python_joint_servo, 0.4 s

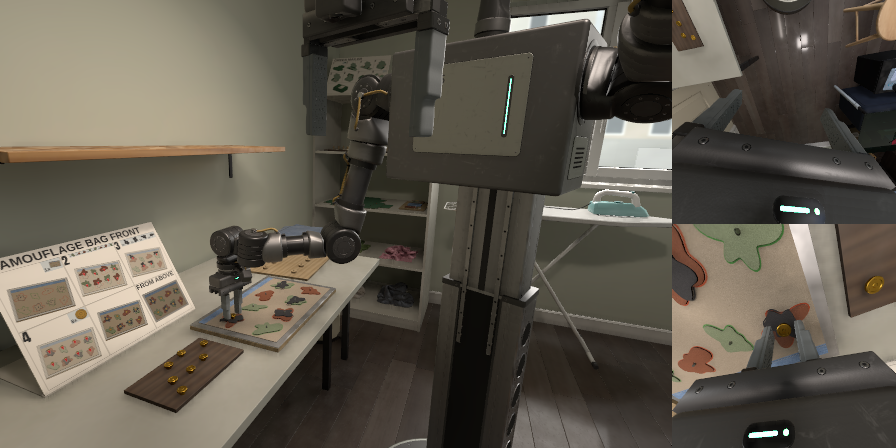R joints 4 7 33 88 36 -97 9, 342 -526 46, 0 0 -100, 98 21 0, 30. L joints 125 8 -112 84 -78 36 162, 551 99 540, 0 0 -100, 0 100 0, 110. Torso joints 879. Base. Camera 803 311 524, -70 -67 -23, -70 72 2
right.servo_j([0.064, 0.129, 0.570, 1.543, 0.637, -1.695, 0.152])
right.gripper.move(0.030)
left.servo_j([2.184, 0.142, -1.962, 1.459, -1.357, 0.635, 2.835])
left.gripper.move(0.110)
torso.move(0.879)
base.move(0.000, 0.000, 0.000)

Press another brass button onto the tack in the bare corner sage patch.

right.servo_j([0.129, 0.170, 0.415, 1.512, 0.655, -1.738, 0.280])
left.servo_j([2.183, 0.140, -1.965, 1.453, -1.357, 0.637, 2.831])
